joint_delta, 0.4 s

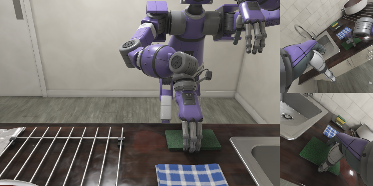R joints 99 25 -65 70 44 -68 43, 700 -118 14, 2 2 -100, 100 0 2, 89, tips 14 -4 125, 21 99 125, 4 100 126, -13 98 122. L joints 135 34 -76 108 75 -97 71, 515 69 250, 0 0 -100, -100 0 0, 96, tips 15 12 123, 21 -106 124, 4 -106 125, -13 -107 122. Torso joints 401. Camera 1239 -278 411, -91 1 -42, 1 100 1

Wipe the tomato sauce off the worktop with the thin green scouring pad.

R501496501495502500500497t502502500i500499501m500501500r500500500 L500500500500500500500500
